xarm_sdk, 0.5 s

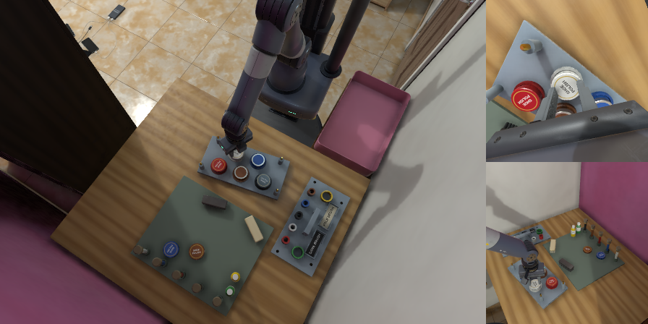R 441 -35 57, 1 1 -100, -87 49 0, 36. Base. Camera 824 169 1116, -31 -14 -94, -44 90 1
arm.set_servo_cartesian([441.4, -35.5, 56.8, -179.9, 0.7, -119.3])
arm.set_gripper_position(279)
base.move(0.0, 0.0, 0.0)

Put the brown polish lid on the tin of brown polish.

arm.set_servo_cartesian([447.0, -34.9, 66.7, -179.8, 0.7, -119.8])
arm.set_gripper_position(558)
base.move(-0.2, -0.1, 0.0)
